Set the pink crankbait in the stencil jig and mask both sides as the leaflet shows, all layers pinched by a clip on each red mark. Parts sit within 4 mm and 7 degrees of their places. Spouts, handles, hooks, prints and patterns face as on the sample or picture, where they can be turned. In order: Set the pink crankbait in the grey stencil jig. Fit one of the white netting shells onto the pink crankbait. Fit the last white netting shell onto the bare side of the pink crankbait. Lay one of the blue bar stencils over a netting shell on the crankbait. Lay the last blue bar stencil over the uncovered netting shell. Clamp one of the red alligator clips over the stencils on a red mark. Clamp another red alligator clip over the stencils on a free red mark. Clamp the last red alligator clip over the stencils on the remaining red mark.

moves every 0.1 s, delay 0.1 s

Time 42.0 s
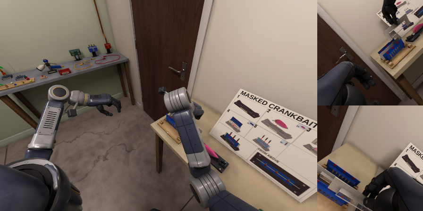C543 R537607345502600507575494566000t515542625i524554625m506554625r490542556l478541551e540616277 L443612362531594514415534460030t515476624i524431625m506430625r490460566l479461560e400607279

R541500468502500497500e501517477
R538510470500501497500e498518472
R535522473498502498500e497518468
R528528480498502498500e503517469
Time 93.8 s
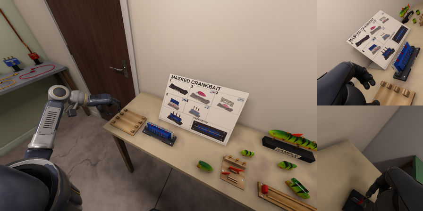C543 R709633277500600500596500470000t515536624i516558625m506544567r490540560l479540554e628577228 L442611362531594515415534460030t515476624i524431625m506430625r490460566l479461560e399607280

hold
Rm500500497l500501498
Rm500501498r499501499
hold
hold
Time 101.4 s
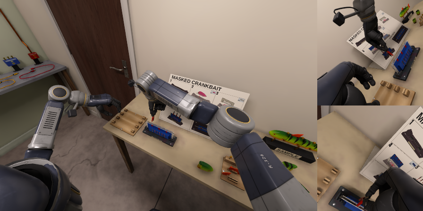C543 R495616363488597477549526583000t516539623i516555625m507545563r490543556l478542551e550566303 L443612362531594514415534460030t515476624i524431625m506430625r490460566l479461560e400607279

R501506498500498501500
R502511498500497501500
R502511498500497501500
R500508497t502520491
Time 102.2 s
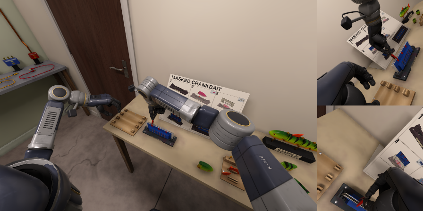C543 R494621361488597478545525586000t516539623i516556625m507545563r490543556l478542551e553570303 L443612362531594514415534460030t515476624i524431625m506430625r490460566l479461560e400607279

R497502492512500494500
R498502492513500493500
R498502493511500494500
R498502495508500495500t502514495i504482492
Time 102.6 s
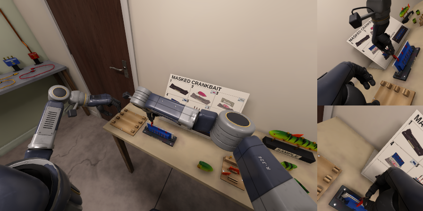C543 R493622359496600494547507588000t516539623i516556625m507545563r490543556l478542551e553571303 L443612362531594514415534460030t515476624i524431625m506430625r490460566l479461560e400607279

R499501497505500497500t500505499i501494498
Rt500499500i497500500
Rt501498500i493503500
Rt500499499i498502499
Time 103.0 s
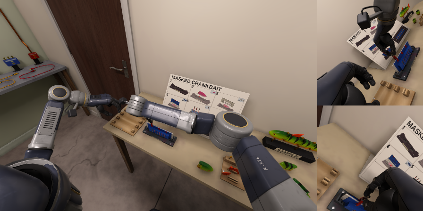C543 R492623358501600502547498588000t515536624i519558626m507545563r490543556l478542551e553571303 L443612362531594515415534460030t515476624i524431625m506430625r490460566l479461560e400607279

Rt501498499i499502499
hold
Rt500499500i499501500
Rt499498500i499502500m500500502r500499502l500499501
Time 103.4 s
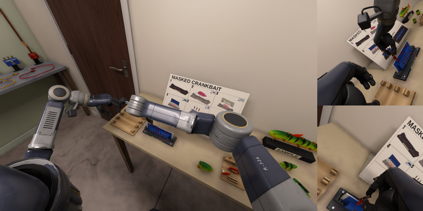C543 R492623358501600502547498588003t516534623i516560625m507545563r490543556l478542551e553571303 L443612362531594514415534460030t515476624i524431625m506430625r490460566l479461560e400607279

Rt499498501m500499507r500498506l501498505
Rt499497501i499502500m500500506r500499505l500499504
Rm500500503r500499503l501498504
Rm500498504r500500502l501498503
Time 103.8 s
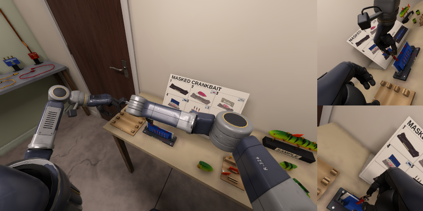C543 R492623358501600502547498588006t515532624i515563625m507544568r490541561l478540554e553571303 L443612362531594515415534460030t515476624i524431625m506430625r490460566l479461560e400607279

Rm500499504r500500502l501499503
Rm500499503r500500502
Rm499500502r500500502l500500502
Rm499501502r500500502
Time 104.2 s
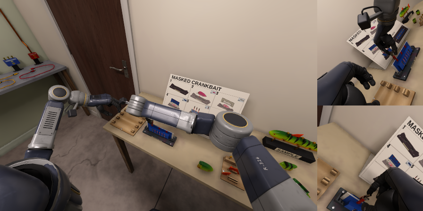C543 R492623358501600502547498588007t515531624i515563625m506542573r490541564l479539559e553571303 L443612362531594515415534460030t515476624i524431625m506430625r490460566l479461560e400607279

Rl500500501
Rr500499501
R501497499r500499501e498495501
R502486499
R506475498500501500500t500497500i500503500
R522478497500503500500
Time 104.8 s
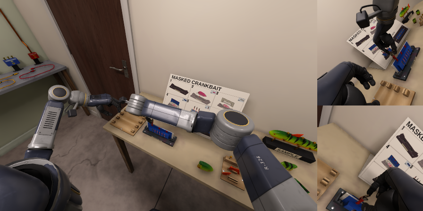C543 R492621358501600502547498588007t515531624i515563625m506543574r490540566l479539559e553569303 L443612362531594514415534460030t515476624i524431625m506430625r490460566l479461560e400607279

R539488497500506500500e532496499
R549495497500508501500e539499497
R553500496500508500500e539500495
R554502495500508500500
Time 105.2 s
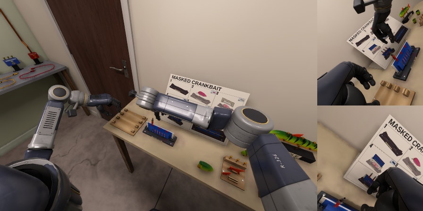C543 R507614358500600502554498584012t515528624i515566625m506544574r490540566l479539559e565566303 L443612362531594515415534460030t515476624i524431625m506430625r490460566l479461560e400607279

R554501495499508500500
R553500494499509500500e538503487
R553501493500509500500e537500485
R553501491500509499500
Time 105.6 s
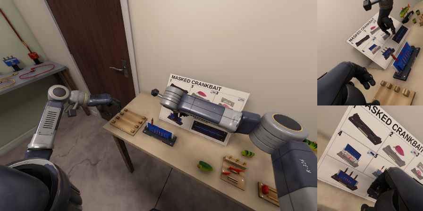C543 R530615356500600501564499577012t515528624i515566625m506544574r490540566l479539559e583568298 L443611362531594515415534460030t515476624i524431625m506430625r490460566l479461560e400607279

R553501488499509499500
R552501487500509500500e534504478
R552501487500508500500e533502476
R552501486500509500500e532499474
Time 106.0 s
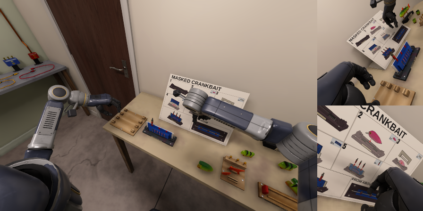C543 R553616352501600501574498568012t515528624i515566625m506544574r490540566l479539559e599569289 L443612362531594514415534460030t515476624i524431625m506430625r490460566l479461560e400607279

R552501485500509500500
R552501484500509500500
R551501483499509500500e525502470
R551501482499509500500e523500469
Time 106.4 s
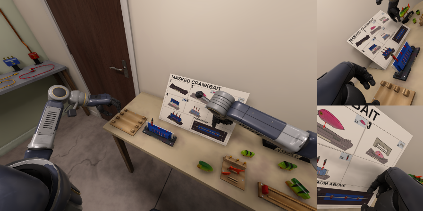C543 R576616346501600501582499557012t515528624i515566625m506544574r490540566l479539559e612570277 L443611362531594514415534460030t515476624i524431625m506430625r490460566l479461560e399607279

R551502481500509500500e521500468
R550502480500509500500e519502467
R549501479500509499500e516502468
R549501479500509499500e514501468
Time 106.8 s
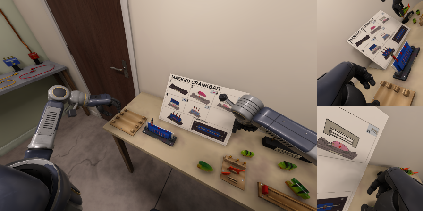C543 R598617338500600501589499545012t515528624i515566625m506544574r490540566l479539559e622570263 L443612362531594514415534460030t515476624i524431625m506430625r490460566l479461560e399607279

R549501478500509500500e512500468
R548501476500510500500e510499469
R548501475500510500500e508499470
R547501475500509500500e506499472
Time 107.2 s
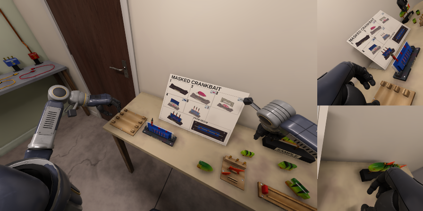C543 R620618329501600501595499532012t515528624i515566625m506544574r490540566l479539559e627571248 L443612362531594515415534460030t515476624i524431625m506430625r490460566l479461560e399607279

R547501475500509500500e505500471
R547501473500509500500e503501474
R546501472500509500500e502500474
R545501471500509500500e501499476
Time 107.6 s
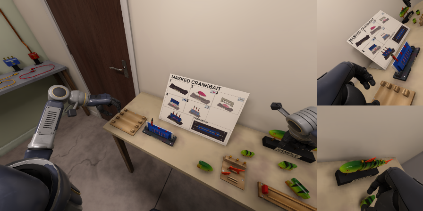C543 R641619318500600500598500519012t515528624i515566625m506544574r490540566l479539559e629570235 L443611362531594515415534460030t515476624i524431625m506430625r490460566l479461560e399607279

R544501470500509499500
R544501470500509499500
R543501470500509500500e499500483
R542501468500509500500e499498485
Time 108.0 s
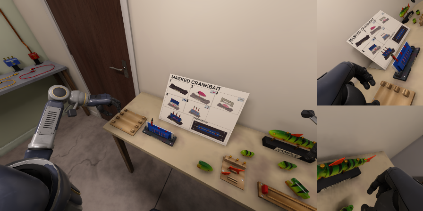C543 R661620305501600500600499505012t515528624i515566625m506544574r490540566l479539559e629571225 L443611362531594515415534460030t515476624i524431625m506430625r490460566l479461560e399607279

R542501466500509500500e499499487
R540501465500509500500e498501486
R539501464500509499500e498499487
R537501463500509499500e498500489
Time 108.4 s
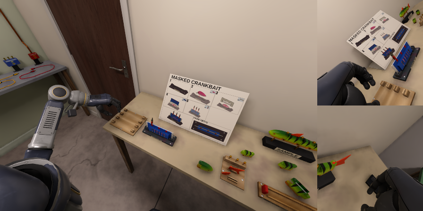C543 R679620291500600500600500491012t515528624i515566625m506544574r490540566l479539559e629570218 L442611362531594515415534460030t515476624i524431625m506430625r490460566l479461560e399607280

R537501461500509500500e498499490
R536501461500509500500e499500494
R535500462500509499500e500499497
R528500470500507499500e500499499
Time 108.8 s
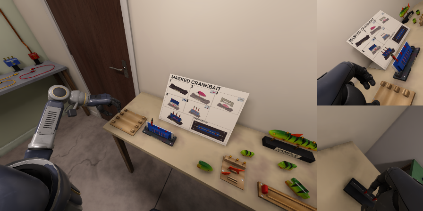C542 R696621275499600500597500478012t515528624i515566625m506544574r490540566l479539559e628570213 L442611362531594515415534460030t515476624i524431625m506430625r490460566l479461560e399607280

R519500478500505500500e500498500
R509499489e500500501
R502499496e501500502
R499499500500500499500
